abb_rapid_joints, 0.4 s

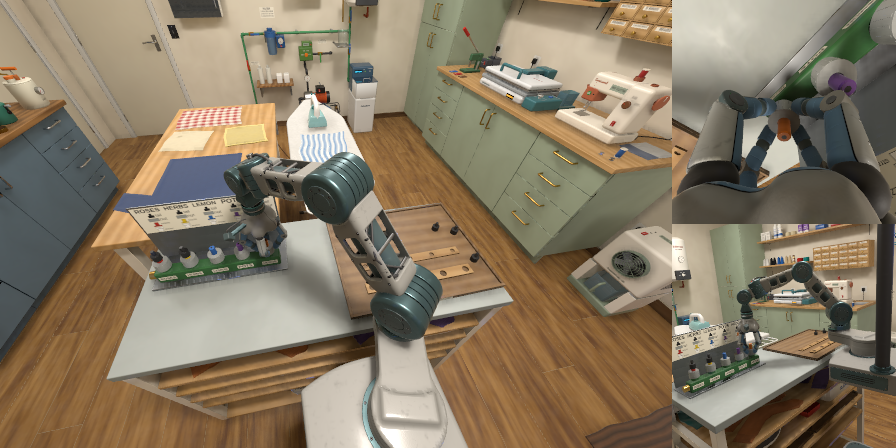R joints 16 -58 32 83 0 64 43, 553 248 94, 1 0 -100, 100 -2 1, 35, tips 0 -27 156, 27 0 156, 0 27 157, -27 0 157. Torso joints 590. Base. Head -13 46. Camera 19 145 704, 68 -16 -72, -23 -97 0
MoveAbsJ [16.4,-58.0,32.0,83.4,0.4,64.3,42.6], vmax, fine, tool0;
g_MoveTo 34.6;
Set_thumb [0.0,-26.6,156.2];
Set_index [26.6,0.0,156.3];
Set_middle [0.0,27.0,156.7];
Set_ring [-27.1,0.0,156.5];
Set_torso [590.3];
Set_base [0.0,0.0,0.0];
Set_head [-13.1,45.8];

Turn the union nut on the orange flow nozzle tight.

MoveAbsJ [16.2,-57.7,31.5,83.0,0.5,65.2,42.5], vmax, fine, tool0;
g_MoveTo 46.0;
Set_thumb [0.0,-33.3,156.5];
Set_index [32.9,0.0,156.7];
Set_middle [0.0,33.9,157.0];
Set_ring [-33.8,0.0,156.8];
Set_base [-0.1,0.0,0.0];
